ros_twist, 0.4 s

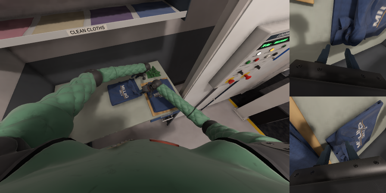R 675 29 862, 14 63 -76, -30 76 57, 44. L 887 116 853, 11 63 -77, -31 76 58, 44. Base. Head 0 58. Camera 135 -1 1664, 52 0 -85, 0 -100 0

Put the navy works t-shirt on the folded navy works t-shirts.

right_twist: {linear: {x: 0.007, y: -0.013, z: 0.059}, angular: {x: 0.00, y: 0.00, z: 0.00}}
right_gripper: {position: 0.044}
left_twist: {linear: {x: 0.004, y: -0.015, z: 0.058}, angular: {x: 0.00, y: 0.00, z: 0.00}}
left_gripper: {position: 0.044}
cmd_vel: {linear: {x: 0.000, y: 0.000}, angular: {z: 0.000}}
head: {pan: 0.00, tilt: 0.00}
